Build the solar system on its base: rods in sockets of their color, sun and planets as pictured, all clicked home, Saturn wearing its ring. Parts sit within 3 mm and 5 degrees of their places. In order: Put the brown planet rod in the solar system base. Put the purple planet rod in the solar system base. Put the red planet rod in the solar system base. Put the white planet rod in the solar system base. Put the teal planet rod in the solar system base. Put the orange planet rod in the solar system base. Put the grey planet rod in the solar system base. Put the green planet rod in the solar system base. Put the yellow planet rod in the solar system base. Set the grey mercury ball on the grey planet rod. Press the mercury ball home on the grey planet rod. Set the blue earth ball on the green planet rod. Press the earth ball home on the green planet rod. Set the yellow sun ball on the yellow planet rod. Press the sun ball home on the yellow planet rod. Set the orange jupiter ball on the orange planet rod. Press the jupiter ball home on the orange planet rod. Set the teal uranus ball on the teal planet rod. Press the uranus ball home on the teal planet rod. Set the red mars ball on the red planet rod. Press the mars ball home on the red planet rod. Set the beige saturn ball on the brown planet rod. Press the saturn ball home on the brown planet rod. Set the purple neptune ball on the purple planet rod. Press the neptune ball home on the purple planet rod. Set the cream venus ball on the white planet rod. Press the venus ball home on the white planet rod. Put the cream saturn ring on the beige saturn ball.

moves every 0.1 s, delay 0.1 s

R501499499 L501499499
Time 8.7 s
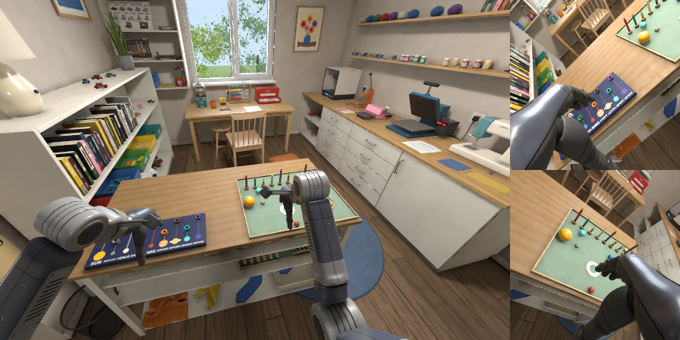C535 R527623362500600500493500600096t515488623i521606624m504606625r487607622l472604602e545627285 L429614328500600500507500400096t515512623i521394624m504394625r487393622l472396602e391610255 E496535

hold
L503499499501500500500
L506499500502501499500e506507502
L510499500502502497500e512512504
L513499500502502496500e516515505
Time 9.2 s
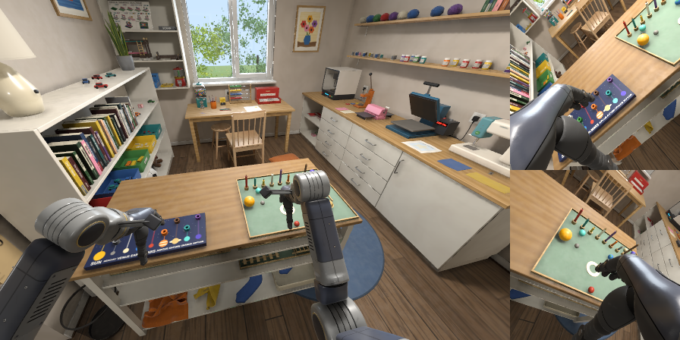C535 R527623362500600500493500600096t515488623i521606624m504606625r487607622l472604602e545627285 L432613328503600502505502400096t515512623i521394624m504394625r487393622l472396602e393613256 E496535

L515499499503502496500e519517505
L517500498503502495500e523520504
L518501497503501495500e528522502
L518503496503500494500e532524500
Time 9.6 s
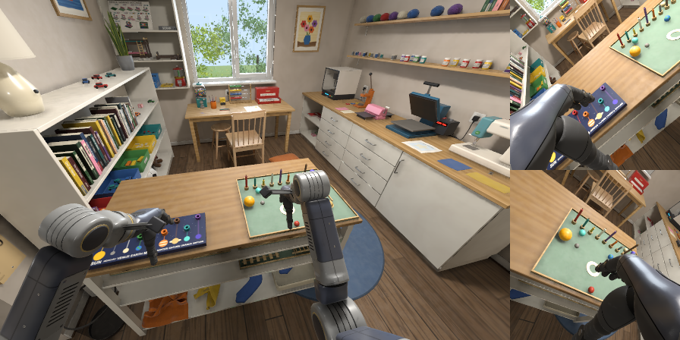C535 R527623362500600500493500600096t515488623i521606624m504606625r487607622l472604602e545626285 L439613328510599506503506400096t515512623i521394624m504394625r487393622l472396602e404622257 E496535

L518506493502500493500e536525496
L517509490500500493500e538524493
L516513487499499494500e540522489
L514517483497498494500e542521483
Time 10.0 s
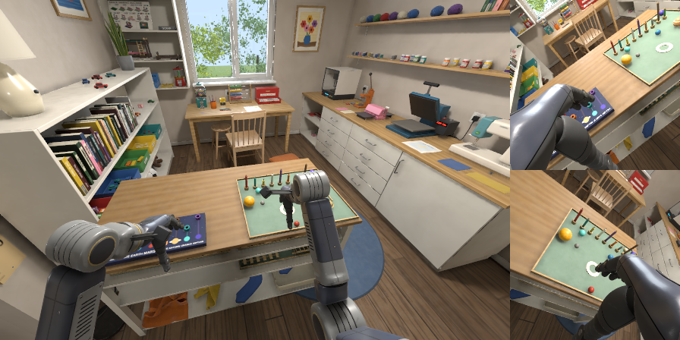C535 R527623362500600500493500600096t515488623i521606624m504606625r487607622l472604602e545627285 L447618324520598507505506400096t515512623i521394624m504394625r487393622l472396602e421633253 E496535

L512521479495498495500e542518478
L510525475493497496500e540514474
L508528471491496497500e537511470
L506530466489497498500e534507466
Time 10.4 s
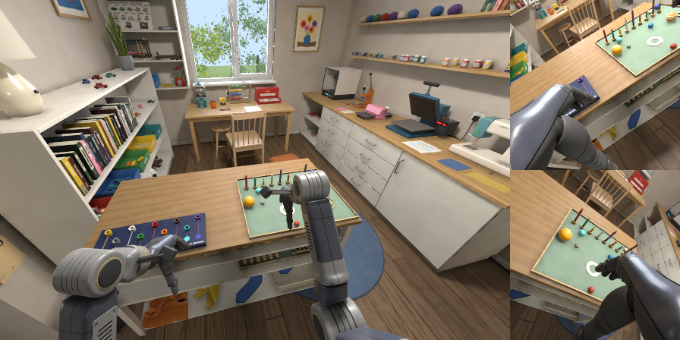C535 R527623362500600500493500600096t515488623i521606624m504606625r487607622l472604602e545627285 L451629313527596498510495401096t515512623i521394624m504394625r487393622l472396602e439640241 E496535

L504530462488497500500e530503464
L501530459487497501500
L499529456486498503500
L497526455486499504500e516494463
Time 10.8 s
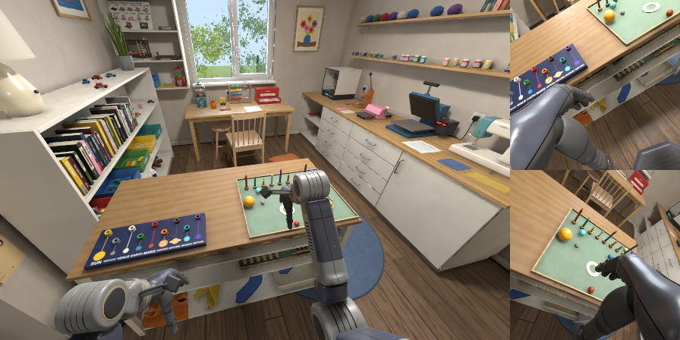C535 R527623362500600500493500600096t515488623i521606624m504606625r487607622l472604602e545627285 L452642295526594480514476404096t515512623i521394624m504394625r487393622l472396602e452640224 E496535

R500500499 L495522455486499505500e509492465
L492518456486499505500e506491468
L491515459487500505500e505490472
L491511463489501505500e502490476
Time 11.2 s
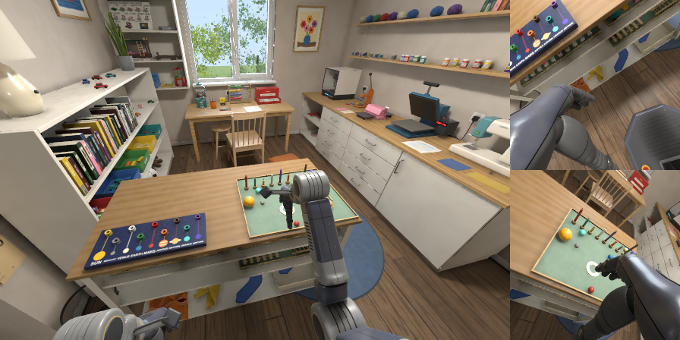C535 R527623363500600500493500600096t515488623i521606624m504606625r487607622l472604602e545627285 L448651275520590461518458411096t515512623i521394624m504394625r487393622l472396602e456635208 E496535

L492508468490501505500e500491480
L493505474492500505500e499493485
L494503481494500504500e499495489
L496502488496501502500
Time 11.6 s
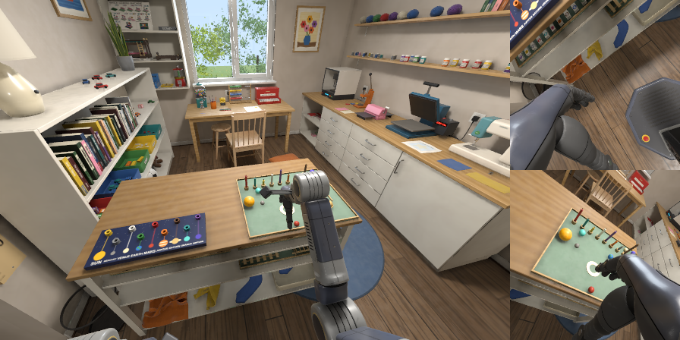C535 R527623363500600500493500600096t515488623i521606624m504606625r487607622l472604602e545627285 L445654263514586450520448417096t515512623i521394624m504394625r487393622l472396602e456632200 E496535

L498501494
hold
hold
hold
B502500502
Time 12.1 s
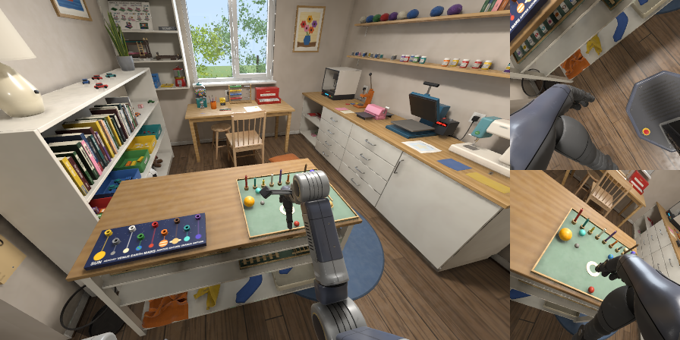C535 R527623363500600500493500600096t515488623i521606624m504606625r487607622l472604602e545627285 L444654261513585449520447418096t515512623i521394624m504394625r487393622l472396602e456631199 E496535

B509499510
B518499521
B528498531
B537498540
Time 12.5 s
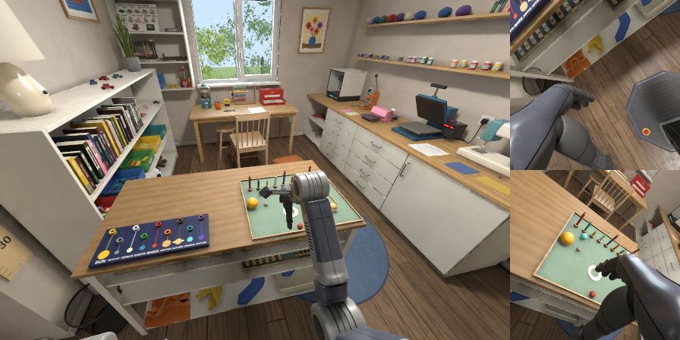C535 R524623367500600500491500600096t515488623i521606624m504606625r487607622l472604602e542627293 L443654264514585449522447418096t515512623i521394624m504394625r487393622l472396602e456631204 E496535

B544498548
B549498555
B553498560
B556498563
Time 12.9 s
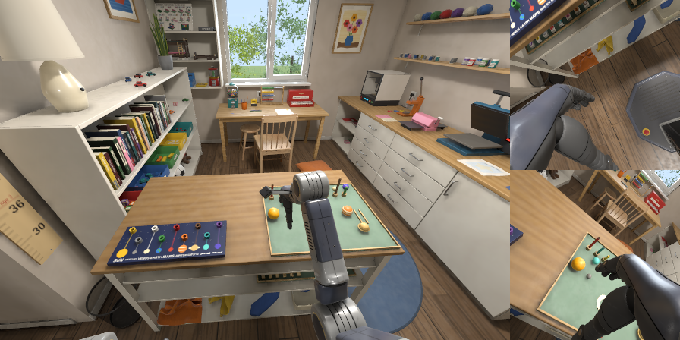C536 R521623372500600500488500599096t515488623i521606624m504606625r487607622l472604602e541626299 L444653267515585449524447419096t515512623i521394624m504394625r487393622l472396602e458630208 E496535

B557498564
B557498564
B555498561
B551498557
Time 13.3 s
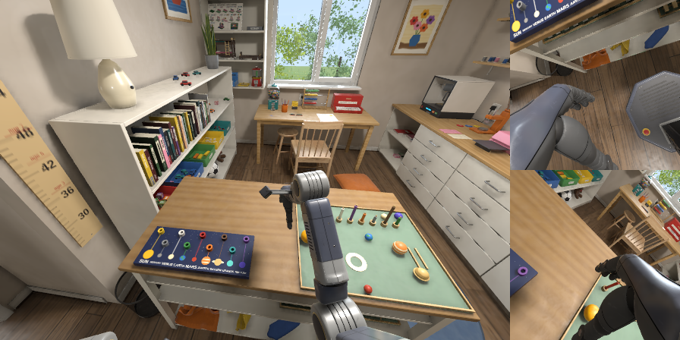C534 R520622372500600500487500599096t515488623i521606624m504606625r487607622l472604602e541625299 L443652267516585449525447419096t515512623i521394624m504394625r487393622l472396602e459630207 E496535

B545499551
B539499544
B531498535
B522498525
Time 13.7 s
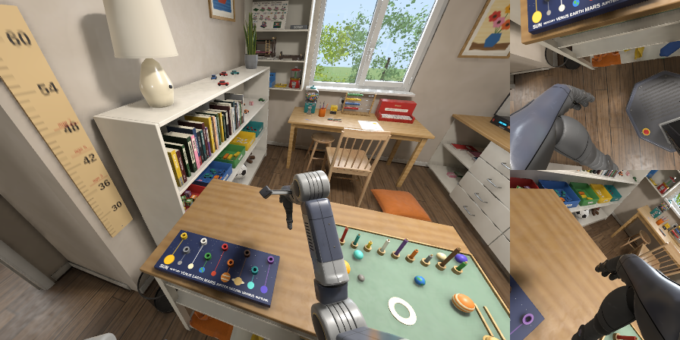C535 R522624366500600500490500600096t515488623i521606624m504606625r487607622l472604602e542627291 L443654263514585449523447418096t515512623i521394624m504394625r487393622l472396602e457631201 E496535

B513499515
L501499497
hold
hold
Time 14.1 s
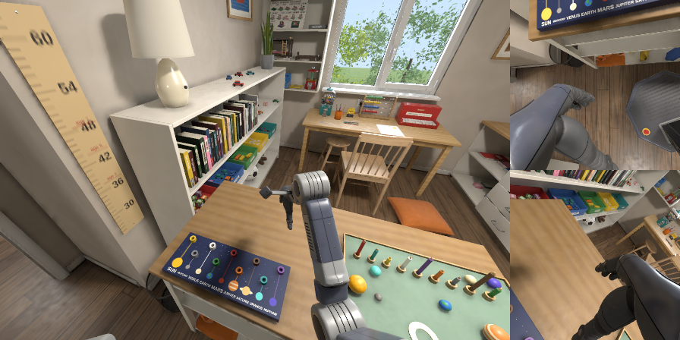C536 R527626361500600500493500600096t515488623i521606624m504606625r487607622l472604602e545629283 L444657260513585449520447418096t515512623i521394624m504394625r487393622l472396602e456633197 E496535

hold
hold
hold
hold
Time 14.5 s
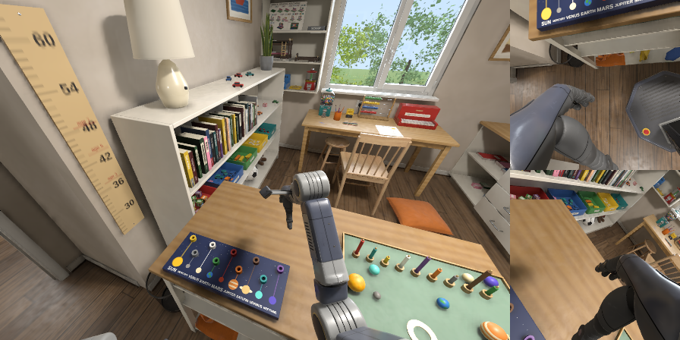C535 R527626363500600500493500600096t515488623i521606624m504606625r487607622l472604602e545629285 L444657262513585449520447418096t515512623i521394624m504394625r487393622l472396602e456634200 E496535

hold
hold
hold
E496503
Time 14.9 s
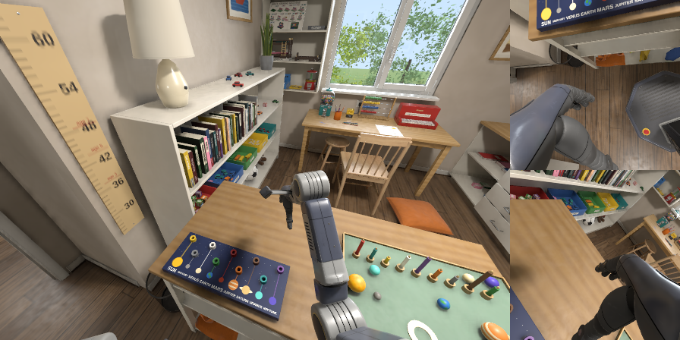C535 R527626362500600500493500600096t515488623i521606624m504606625r487607622l472604602e545629285 L444657261513585449520447417096t515512623i521394624m504394625r487393622l472396602e456634199 E496535

E476514
E448531
E424545
E420547
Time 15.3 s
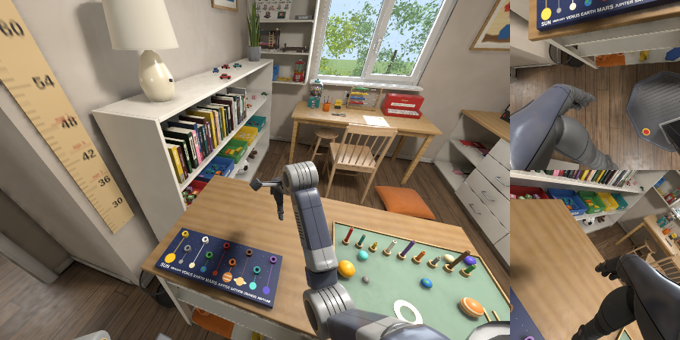C537 R519625364500600500488500599096t515488623i521606624m504606625r487607622l472604602e541629287 L442656258516585449524447419096t515512623i521394624m504394625r487393622l472396602e457633197 E488539

E439536
hold
hold
hold
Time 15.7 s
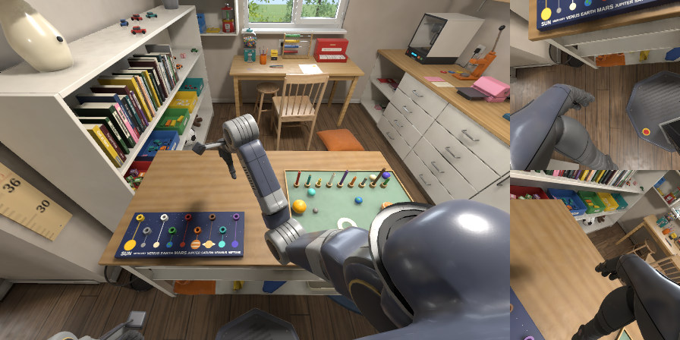C547 R477619366500600500459500591096t515488623i521606624m504606625r487607622l472604602e521622299 L435650242530585456548447430096t515512623i521394624m504394625r487393622l472396602e467627188 E474548

hold
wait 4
Ri501500500r500489501l500498501
Ri502500500m501500500r500458494l502476507
Ri502500500m502500500r502437467l506446496
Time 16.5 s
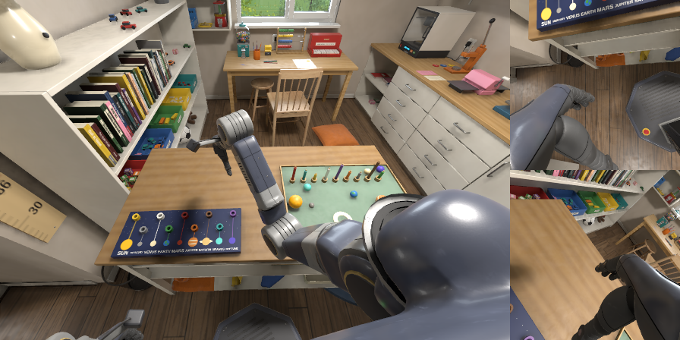C548 R473618365500600500455500589096t515488623i522605624m504606625r487600622l472602603e519622300 L436649240532585458550447432096t515512623i521394624m504394625r487393622l472396602e471626187 E474548

Rm502500500r503449447l507439468
Rr502476456l505461455
Rr501496479l501489465
Rl500501483
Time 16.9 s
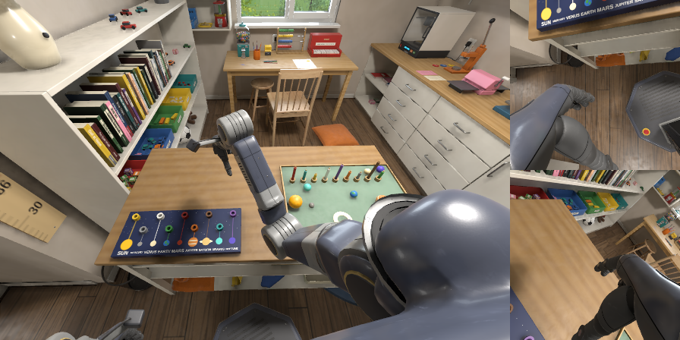C548 R473618365500600500455500589096t515488623i523606624m506606625r490539572l479538570e519622300 L436649240532585458550447432096t515512623i521394624m504394625r487393622l472396602e471626187 E474548

Rt500501500i501498501m500499500r500501495
R506500500500501500500t500509501i501488501m500491500r500501496l501500497
R514501501500503500500t500511501i500486501m500488500
R526502504500505500500t500514501i500488500m500488500
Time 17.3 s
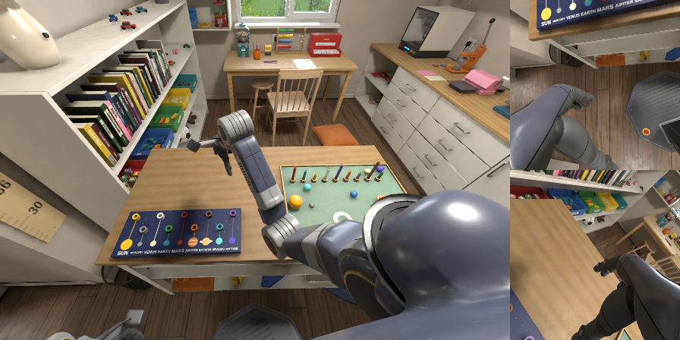C548 R475618365500600500456500590091t515493624i524597626m506601625r490540566l479539560e520622300 L436649240532585458550447432096t515512623i521394624m504394625r487393622l472396602e471626187 E474548

R539503506500508500500t500512500i500490499m500488500
R548504508500510500500t500513500i500489500m500488500
R552504508500510500500t500513500i500488500m500488500
R552505508500510500500t500513500i500487500m500488500
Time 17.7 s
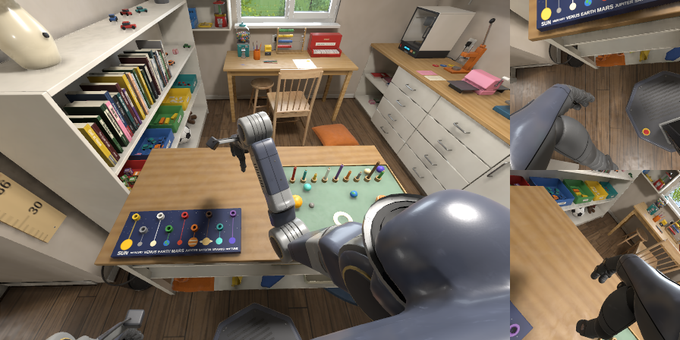C548 R492620369500600500468500595060t515509624i524583625m506585625r490540566l479539560e527625298 L436649240532585458550447432096t515512623i521394624m504394625r487393622l472396602e471626187 E474548

R551505508500511500500t500511500i500488500m500488500
R551505508500511500500t500509500i500495500m500488500
R551505508500510499500t500507500i500495500m500495500
R551504508500510499500t500503500m500496500
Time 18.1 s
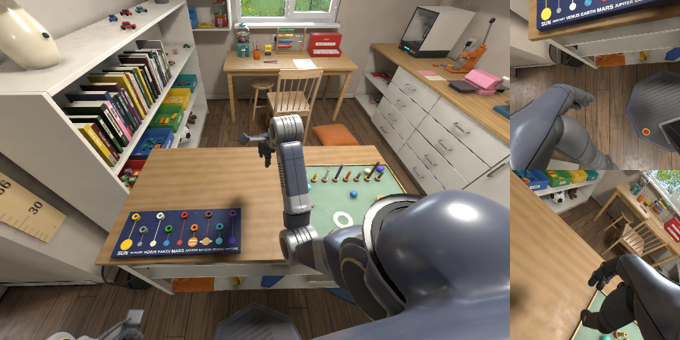C548 R515623373500600500484500599034t515522624i524571625m506571625r490540566l479539560e532627296 L436649240532585458550447432096t515512623i521394624m504394625r487393622l472396602e471626187 E474548

R551504508500511500500t500499500i500499500m500499500
R550505508501511500500t501509498i499495499m500493498r500500499l500500499
R550505508501510499500t500501500i500499500m500499500r500500499l500500499
R551505508500510499500t500510498i500495499m500496499r500500498l500500499
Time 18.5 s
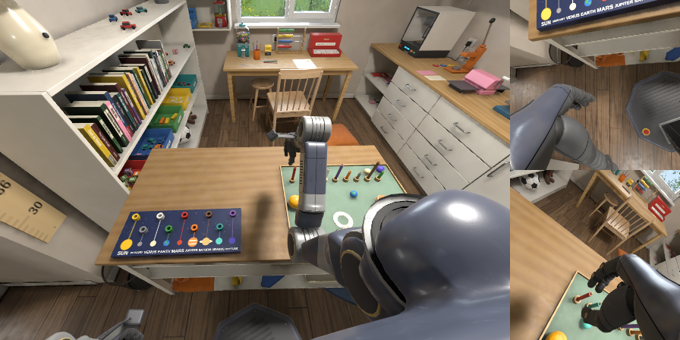C548 R538625377500600500500500600024t516527624i523567625m506566625r490540566l479539559e537627297 L436649240532585458550447432096t515512623i521394624m504394625r487393622l472396602e471626187 E474548

R551504508500511500500t499497501i500502501m500502501r500500501l500500501
R550504508500511500500r500500501l500500501
R550504508500511500500
R551505508500510499500t500498500
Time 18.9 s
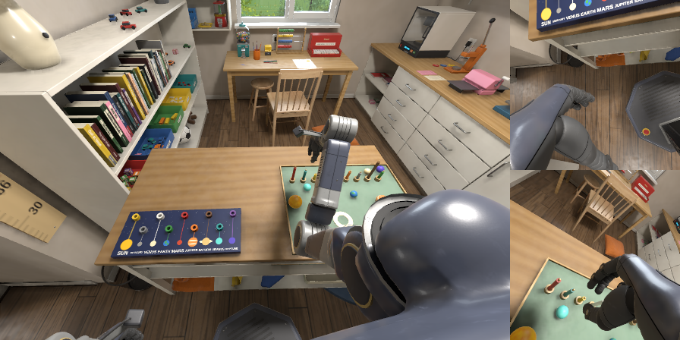C548 R561627381499600499517501599026t515527624i523568626m506567625r490540566l479539560e541625301 L436649240532585458551447432096t515512623i521394624m504394625r487393622l472396602e470626187 E474548

R551504508501510499500
R550504508501511500500
R550504508501511500500
R550504508500511499500
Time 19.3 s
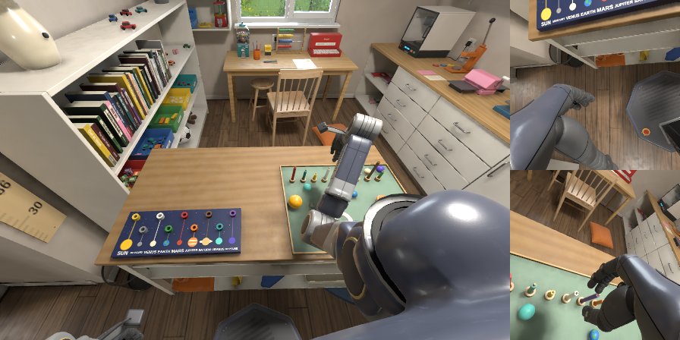C548 R584630386499600500532501595027t515526624i523568626m506567625r490540566l479539560e547622307 L436649240532585458551447432096t515512623i521394624m504394625r487393622l472396602e470626187 E474548

R550504507500510499500
R550504507501510499500
R550504508501511499500
R550504508500511500500
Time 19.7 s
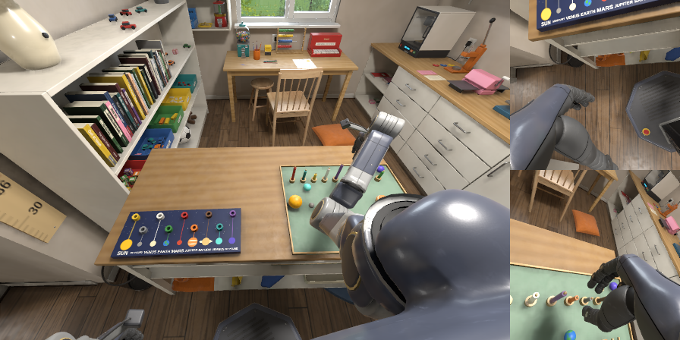C548 R606632390500600500547500588027t515526624i523568626m506567625r490540566l479539560e556615313 L436649240532585458551447432096t515512623i521394624m504394625r487393622l472396602e470626187 E474548

R550504508500511500500
R548506508501510499500
R545510507501509499500
R533514504501507499500
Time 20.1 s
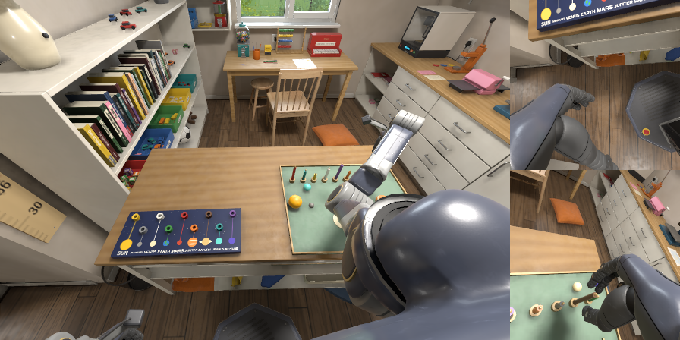C548 R629635394499600499561501580027t515526624i523568626m506568625r490540566l479539560e566606318 L436649240532585458551447432096t515512623i521394624m504394625r487393622l472396602e470626187 E474548

R515516502501504499500
R503512500
hold
hold
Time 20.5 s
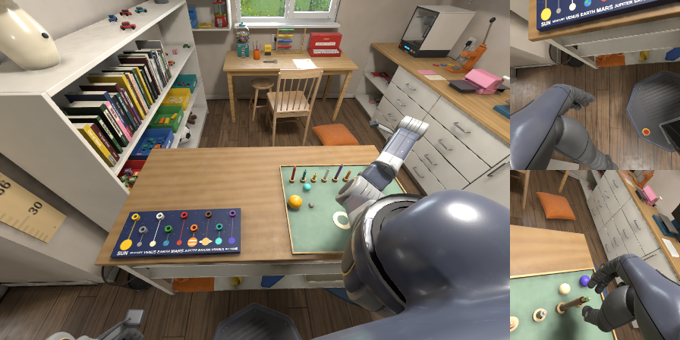C548 R635642395500600500565500576027t515526624i523568626m506568625r490540566l479539560e568605318 L435649240532585458551447432096t515512623i521394624m504394625r487393622l472396602e470626187 E474548

hold
hold
R500499499
R500500499
R500505499
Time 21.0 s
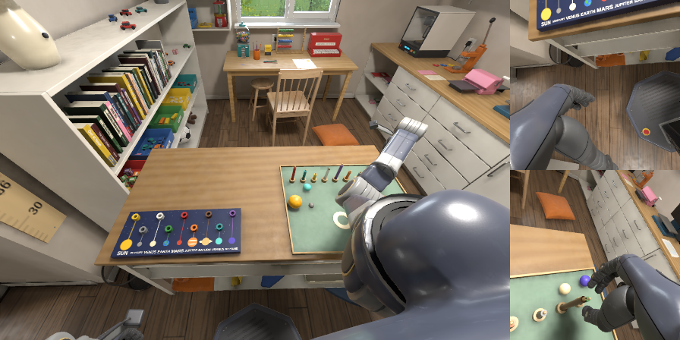C548 R635642395500600500565500576027t515526624i523568626m506568625r490540566l479539560e568605318 L436649240532585458551447432096t515512623i521394624m504394625r487393622l472396602e470626187 E474548

R500511499
R499516498
R499517498
R500516499
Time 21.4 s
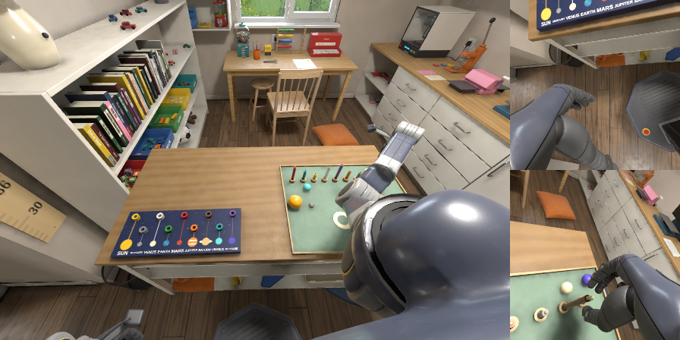C548 R635647395500600500564500576027t515526624i523568626m506568625r490540566l479539560e568607317 L436649240532585458551447432096t515512623i521394624m504394625r487393622l472396602e470626187 E474548

R500512499
R500505498
hold
hold
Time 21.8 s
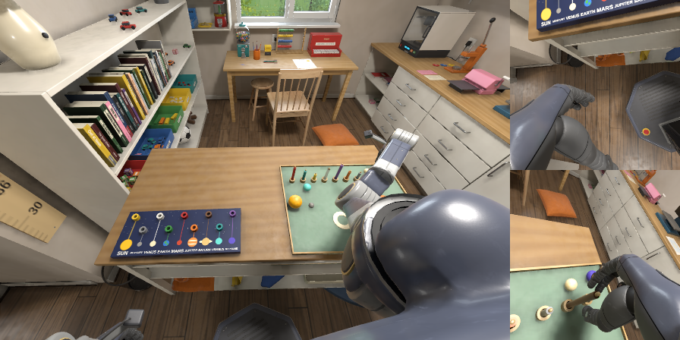C548 R635652395500600500565500576027t515526624i523568626m506568625r490540566l479539560e568607316 L436649240532585458551447432096t515512623i521394624m504394625r487393622l472396602e470626187 E474548

R499499499t500505500i500493499m500495500
hold
Rm500495500
Rt500504500i500496500m500495500
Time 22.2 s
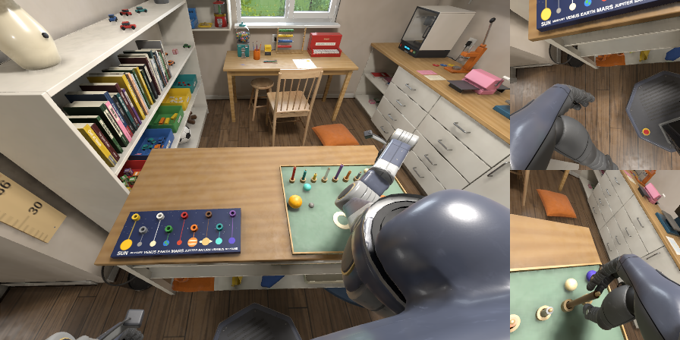C548 R635652395500600500565500576017t515530624i523562625m506563625r490540566l479539560e568607316 L436649240532585458551447432096t515512623i521394624m504394625r487393622l472396602e470626187 E474548

Ri500496500m500495500
Rt500504500m500495500
Rt500504500i500496500m500495500
Rt500504500i500496500m500495500
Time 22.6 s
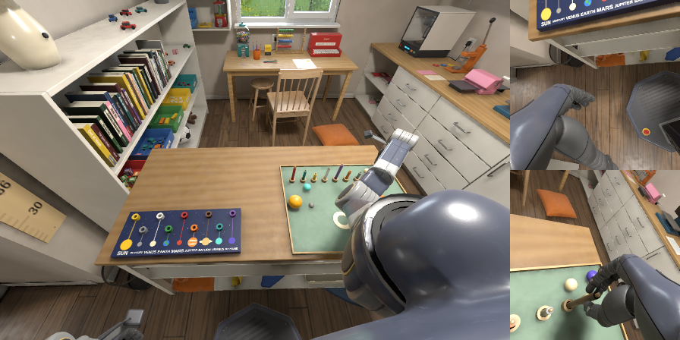C548 R635652395500600500565500576008t515534624i523558625m506557626r490540566l479539560e568607316 L436649240532585458551447432096t515512623i521394624m504394625r487393622l472396602e470626187 E474548

Rt500504500i500496500m500494500
Rt500501500i500499500m500499499
Rt501505498i500499499m500499498r500501498l500500498
Rr500500497
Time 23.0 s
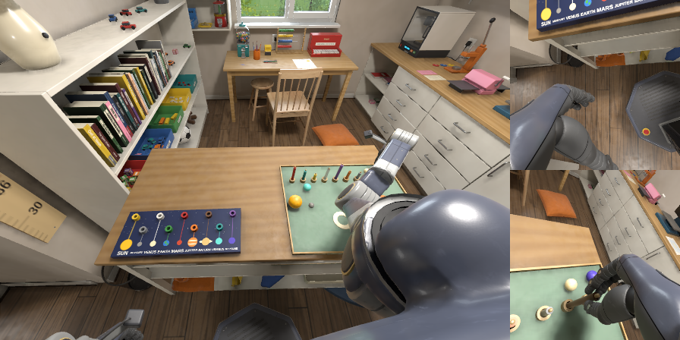C548 R635652395500600500565500576006t515535625i524556626m506555625r490540566l479539559e568607316 L436649240532585458551447432096t515512623i521394624m504394625r487393622l472396602e470626187 E474548

R500497499t500506498i499497499m500497499r500500497l501500497
R500490499t500505499i499496499r500500497
R499482499l501501498
R499472499r500501498
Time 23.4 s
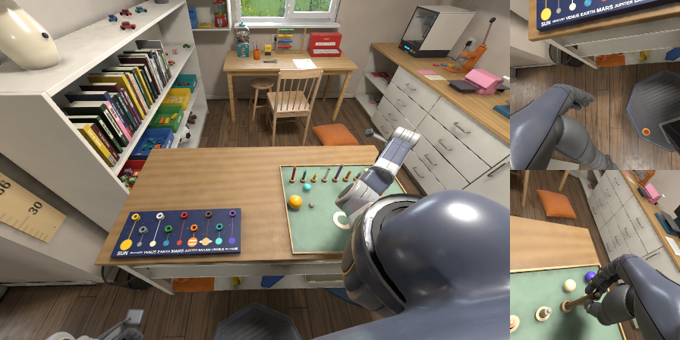C548 R636649393500600500566500575004t515536624i524556625m506554625r490540562l479539556e568607316 L434649241531585457550447431096t515512623i521394624m504394625r487393622l472396602e468626188 E474548

R499467498
R499471498
R500479499
R500488499
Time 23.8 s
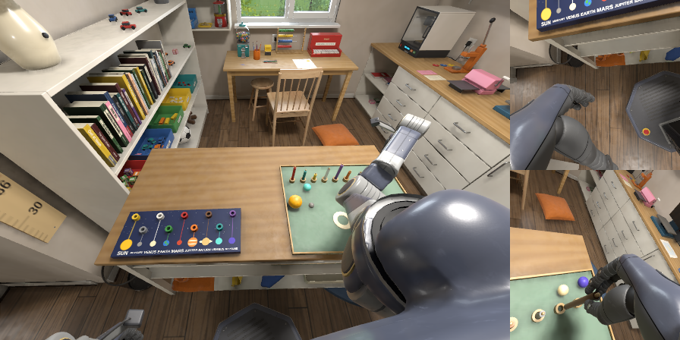C548 R635636395500600500565500576004t515536624i524556625m506554625r490541561l479540556e569604319 L436649240532585458551447432096t515512623i521394624m504394625r487393622l472396602e470626187 E474548

hold
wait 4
R499498498
hold
hold
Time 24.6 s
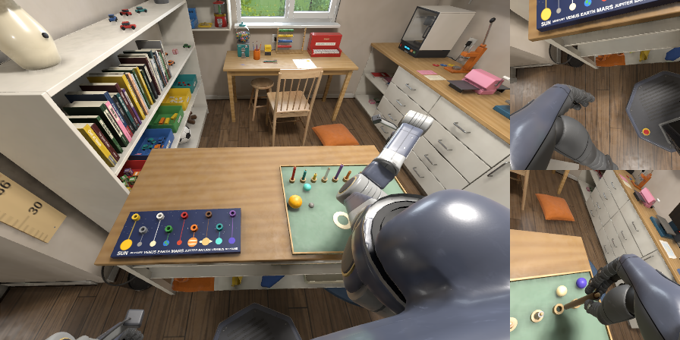C548 R635635395500600500565500576004t515536624i524556625m506554625r490541561l479540556e569604319 L436649240532585458551447432096t515512623i521394624m504394625r487393622l472396602e470626187 E474548

R499498498
R498491498
R493484497500499500500
R478484493500495500500
